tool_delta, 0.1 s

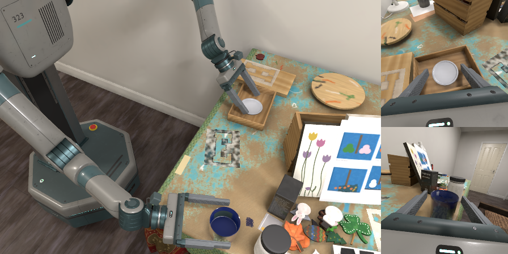R 101 796 323, 100 7 -7, -7 0 -100, 110. L 240 824 821, 60 72 -35, -51 0 -86, 104. Camera 1607, 0 77 64, 100 -1 0

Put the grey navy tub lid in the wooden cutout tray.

R508500450500500500500 L514500443500500500500
